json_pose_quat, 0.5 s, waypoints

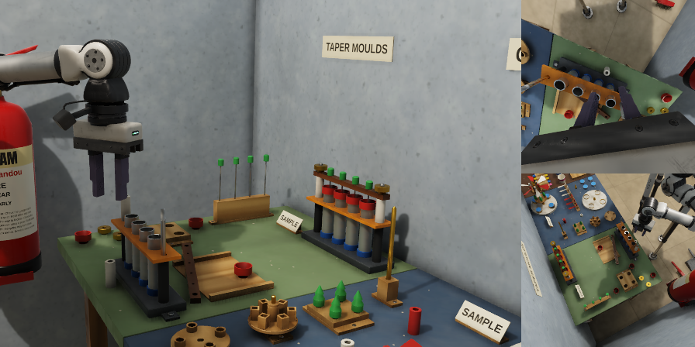R 542 -29 975, 0 0 -100, -8 100 0, 38. Base. Camera -181 -710 1237, 86 46 -23, 48 -88 3
{"arm": {"position": [0.542, -0.029, 0.975], "rotation": [0.000, 0.040, -0.999, -0.001], "gripper": 0.038}, "base": [0.000, 0.000, 0.000]}

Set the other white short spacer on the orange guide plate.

{"arm": {"position": [0.535, -0.032, 0.877], "rotation": [0.001, -0.270, -0.963, -0.002]}}
